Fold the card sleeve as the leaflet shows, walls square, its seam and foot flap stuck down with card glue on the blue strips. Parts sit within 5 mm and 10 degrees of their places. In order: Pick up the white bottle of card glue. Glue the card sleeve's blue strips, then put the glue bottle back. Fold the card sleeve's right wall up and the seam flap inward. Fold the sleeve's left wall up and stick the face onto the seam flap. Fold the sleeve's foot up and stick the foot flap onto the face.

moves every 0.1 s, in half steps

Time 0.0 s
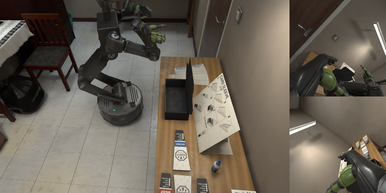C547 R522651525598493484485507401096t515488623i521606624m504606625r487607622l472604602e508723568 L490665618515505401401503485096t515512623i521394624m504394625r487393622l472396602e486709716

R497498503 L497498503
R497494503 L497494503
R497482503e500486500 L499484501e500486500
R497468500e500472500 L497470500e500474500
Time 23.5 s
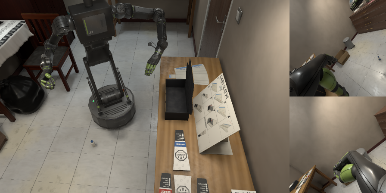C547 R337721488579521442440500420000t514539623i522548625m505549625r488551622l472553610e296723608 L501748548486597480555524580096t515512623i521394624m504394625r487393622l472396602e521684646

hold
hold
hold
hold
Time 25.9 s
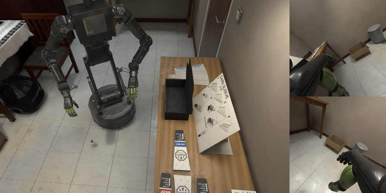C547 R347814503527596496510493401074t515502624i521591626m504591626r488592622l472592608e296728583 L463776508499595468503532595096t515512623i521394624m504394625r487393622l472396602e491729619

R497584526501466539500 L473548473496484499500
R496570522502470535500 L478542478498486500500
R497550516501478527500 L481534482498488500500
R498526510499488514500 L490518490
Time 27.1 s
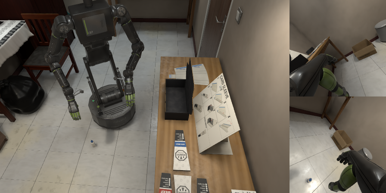C547 R344831507500600500534500406074t515502624i521591626m504591626r488592622l472592608e303733578 L457786502503594466493534594096t515512623i521394624m504394625r487393622l472396602e476737615

R502514502e498516498 L500514502e504514499
R502520502e498524500 L500522502e502524500
R500526500e500528500 L500526500e500530500
R500532500e500536500 L502532502e502536500
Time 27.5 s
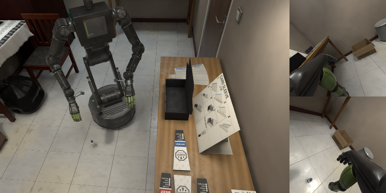C547 R344837507500600500534500406074t515502624i521591626m504591626r488592622l472592608e303738577 L457792502503594466493534594096t515512623i521394624m504394625r487393622l472396602e476742615

R502538500e500540500 L502538500e502540500
R502544502e502544498 L502544502e500544500
R500550502e506546499 L500548502e496544501
R500548500e508546499 L500550502e496544501
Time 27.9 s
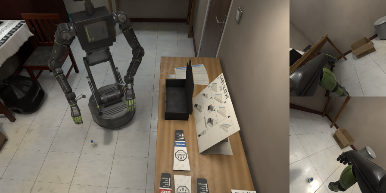C547 R344847507500600500534500406074t515502624i521591626m504591626r488592622l472592608e304747577 L457803503503594466493534594096t515512623i521394624m504394625r487393622l472396602e476751615

R500542500e502542500 L502544500e498542500
R500536500e498540500 L502538500e500542500
R500540502e500542500 L500540500e500542500
R500538502e500542502 L500538500e502542500
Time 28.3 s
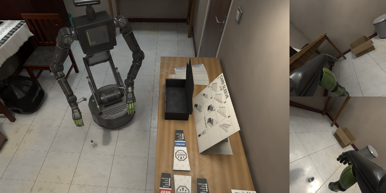C547 R344856507500600500534500406074t515502624i521591626m504591626r488592622l472592608e304756577 L457812503503594466493534594096t515512623i521394624m504394625r487393622l472396602e476760614

R502538502e500542500 L500538500e502542500
R502540500e500542500 L502538500e500542502
R502542500e502542498 L502542502e500542502
R500540500e500542500 L500540502e500542502
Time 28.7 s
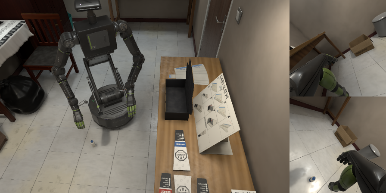C547 R344866507500600500534500406074t515502624i521591626m504591626r488592622l472592608e305765577 L457821503503594466493534594096t515512623i521394624m504394625r487393622l472396602e476769614

R500540500e500542500 L502542500e500542500
R500538500e500542500 L502540500e500542500
R500538500e498540500 L500538500e502540500
R500538502e498540500 L500538500e502540500
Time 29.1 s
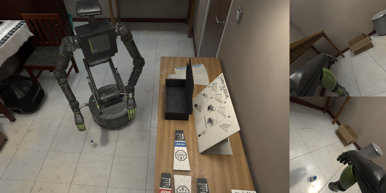C547 R344874507500600500534500406074t515502624i521591626m504591626r488592622l472592608e304774577 L457830503503594466493534594096t515512623i521394624m504394625r487393622l472396602e476778614

R502538500e500540500 L502538500e502540500
R502540500e502542500 L502540500e500542502
R502540500e502542500 L500542500e500542502
R500538500e500540500 L500540500e500542500
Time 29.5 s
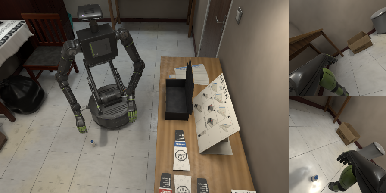C547 R344883507500600500534500406074t515502624i521591626m504591626r488592622l472592608e305783577 L457839503503594466493534594096t515512623i521394624m504394625r487393622l472396602e476787614

R500538500e498540500 L500538500e500542500
R500540500e500542500 L502540500e500542502
R500540500e500542500 L502542500e500542502
R500542500e502544500 L500544500e500542500
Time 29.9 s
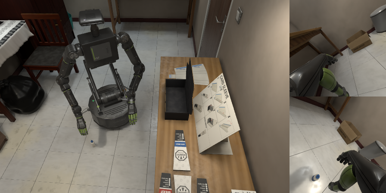C547 R344892507500600500533500406074t515502624i521591626m504591626r488592622l472592608e304792577 L457848503503594466493534594096t515512623i521394624m504394625r487393622l472396602e476796614

R500540500e500542500 L500540500e502542500
R502540500e500542500 L502540500e502542500
R502542500e500542500 L502542500e500542502
R502538500e500542500 L500540500e500542502
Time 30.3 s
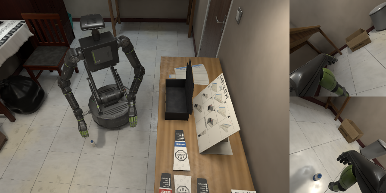C547 R344902507500600500534500406074t515502624i521591626m504591626r488592622l472592608e305802577 L457857503503594466493534594096t515512623i521394624m504394625r487393622l472396602e476805614

R500538500e498540502 L500538500e500542500
R498542500e500542500 L502542500e500542500
R500542500e500542500 L502542500e500542500
R502540500e502542500 L500542500e500542500
